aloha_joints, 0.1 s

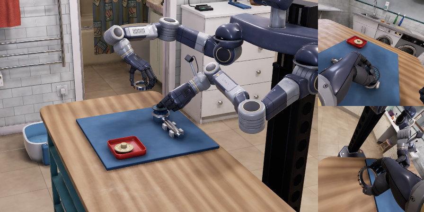R joints 64 101 -90 64 132 -115 -117, 413 -382 98, 0 0 -100, -59 80 0, 69, tips 14 7 125, 22 91 125, 4 90 126, -12 86 122, -27 84 111. L joints -5 76 -82 101 18 -89 141, 463 -183 84, 33 -70 -63, -90 -43 0, 7, tips 15 -31 124, 16 -61 125, 7 -45 63, -10 -42 56, -22 -42 51. Torso joints 464. Base. Camera 1536 1210 817, -56 -73 -39, -80 61 1
[-0.081, 1.319, -1.434, 1.756, 0.315, -1.549, 2.470, 0.07, 0.015, -0.031, 0.124, 0.016, -0.061, 0.125, 0.007, -0.045, 0.063, -0.010, -0.042, 0.056, -0.022, -0.042, 0.051, 1.117, 1.766, -1.563, 1.114, 2.310, -2.012, -2.046, 0.72, 0.014, 0.007, 0.125, 0.022, 0.091, 0.125, 0.004, 0.090, 0.126, -0.012, 0.086, 0.122, -0.027, 0.084, 0.111, 0.464, 0.000, 0.000, 0.000]

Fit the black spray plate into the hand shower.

[-0.093, 1.314, -1.456, 1.754, 0.305, -1.551, 2.495, 0.00, 0.016, -0.040, 0.121, 0.017, -0.053, 0.122, 0.007, -0.045, 0.063, -0.010, -0.042, 0.056, -0.022, -0.042, 0.051, 1.117, 1.765, -1.564, 1.115, 2.309, -2.010, -2.046, 0.56, 0.017, 0.036, 0.121, 0.021, 0.069, 0.125, 0.004, 0.081, 0.124, -0.012, 0.085, 0.122, -0.027, 0.088, 0.109, 0.465, 0.000, 0.000, 0.000]
